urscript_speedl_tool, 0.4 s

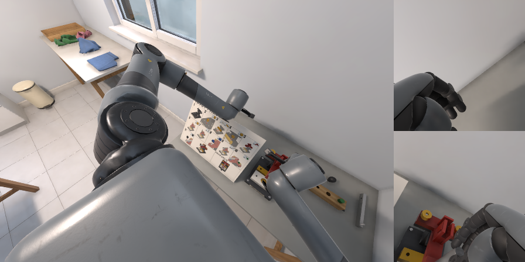R 349 522 179, 2 100 2, 84 -3 54, 8, tips 17 37 122, 25 61 124, 6 60 124, -14 43 56. L 199 559 511, -17 98 9, -50 -1 -86, 35, tips 16 -21 124, 26 -72 125, 6 -73 125, -13 -40 67. Base. Head 50 55. Camera 1534, 0 82 57, 100 0 0

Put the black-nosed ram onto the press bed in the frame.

speedl(in_tool([0.000, -0.004, 0.095, 0.00, 0.00, 0.00]), a=5) # right
rq_move(255) # right
set_thumb([0.000, 0.000, 0.000]) # right
set_index([0.000, 0.000, 0.000]) # right
set_middle([0.000, 0.000, 0.000]) # right
set_ring([0.000, 0.000, 0.000]) # right
speedl(in_tool([0.000, 0.000, 0.000, 0.00, 0.00, 0.00]), a=5) # left
rq_move(164) # left
set_thumb([0.000, 0.000, 0.000]) # left
set_index([0.000, 0.000, 0.000]) # left
set_middle([0.000, 0.000, 0.000]) # left
set_ring([0.000, 0.000, 0.000]) # left
set_base([0.000, 0.000, 0.000])
set_head([0.00, 0.00])
